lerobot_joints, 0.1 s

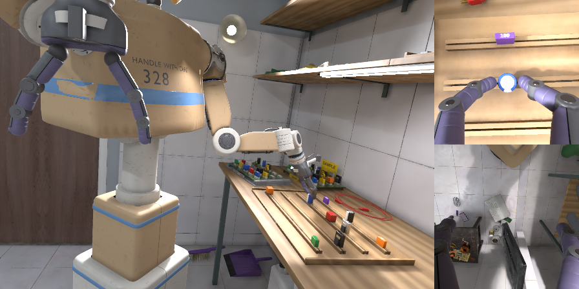R joints 150 59 -121 143 -81 34 129, 241 -343 1139, 0 0 -100, 76 64 0, 126, tips 0 -74 146, 0 74 147. L joints 19 -9 36 95 49 -65 39, 406 511 856, 40 32 -86, 62 -78 0, 27, tips 0 23 145, 0 -20 146. Torso joints 591. Base. Camera 546 -554 1204, -47 86 -19, 86 49 11
{"right_j1.pos": 150.3, "right_j2.pos": 59.3, "right_j3.pos": -121.2, "right_j4.pos": 143.5, "right_j5.pos": -80.8, "right_j6.pos": 34.2, "right_j7.pos": 128.7, "right_grip.pos": 100, "right_thumb_x.pos": 0.0, "right_thumb_y.pos": -74.4, "right_thumb_z.pos": 146.1, "right_index_x.pos": 0.0, "right_index_y.pos": 73.7, "right_index_z.pos": 146.7, "left_j1.pos": 19.4, "left_j2.pos": -8.9, "left_j3.pos": 35.9, "left_j4.pos": 95.0, "left_j5.pos": 48.6, "left_j6.pos": -65.2, "left_j7.pos": 39.3, "left_grip.pos": 21, "left_thumb_x.pos": 0.0, "left_thumb_y.pos": 23.1, "left_thumb_z.pos": 145.4, "left_index_x.pos": 0.0, "left_index_y.pos": -20.5, "left_index_z.pos": 145.8, "t1.pos": 590.8, "forward.pos": 0.0, "left.pos": 0.0, "turn_left.pos": 0.0}

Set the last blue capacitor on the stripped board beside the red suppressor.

{"right_j1.pos": 150.3, "right_j2.pos": 59.3, "right_j3.pos": -121.2, "right_j4.pos": 143.5, "right_j5.pos": -80.8, "right_j6.pos": 34.2, "right_j7.pos": 128.7, "right_grip.pos": 100, "right_thumb_x.pos": 0.0, "right_thumb_y.pos": -74.4, "right_thumb_z.pos": 146.1, "right_index_x.pos": 0.0, "right_index_y.pos": 73.6, "right_index_z.pos": 146.8, "left_j1.pos": 19.4, "left_j2.pos": -9.7, "left_j3.pos": 37.2, "left_j4.pos": 94.7, "left_j5.pos": 46.5, "left_j6.pos": -64.2, "left_j7.pos": 40.1, "left_grip.pos": 25, "left_thumb_x.pos": 0.0, "left_thumb_y.pos": 24.7, "left_thumb_z.pos": 146.1, "left_index_x.pos": 0.0, "left_index_y.pos": -23.9, "left_index_z.pos": 146.7, "t1.pos": 590.8, "forward.pos": -0.1, "left.pos": -0.1, "turn_left.pos": 0.0}
